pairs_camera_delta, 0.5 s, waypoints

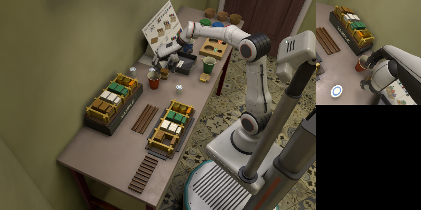R 47 -209 1601, -1 68 74, -100 -3 1, 59, tips 21 26 176, 34 107 178, 9 107 178, -14 57 94, -30 55 85. Base. Camera 1188, 1 -67 -75

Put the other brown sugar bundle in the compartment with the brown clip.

position x=-7 y=-39 z=+70 rotation rx=+0.5 ry=+8.8 rz=+10.1 grip=+1 thumb thumb_x=+0 thumb_y=+0 thumb_z=+0 index index_x=+0 index_y=+0 index_z=+0 middle middle_x=+0 middle_y=+0 middle_z=+0 ring ring_x=+0 ring_y=+0 ring_z=+0 little little_x=+1 little_y=+0 little_z=+0 | base forward=+0 left=+0 turn_left=+0.0
